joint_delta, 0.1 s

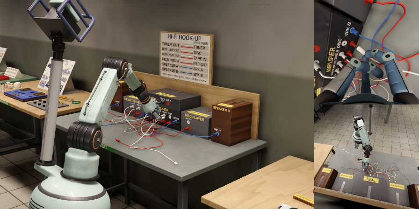R joints -29 31 82 -51 34 -108, 631 255 89, 61 -8 -79, -78 9 -62, 13, tips 0 29 102, 7 0 142, -8 0 142. Torso joints 164. Base. Camera -931 -1426 745, 66 72 -24, 74 -68 0

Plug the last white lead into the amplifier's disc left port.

R517547418587472355499t500500500i486499492m513499492 B500500500
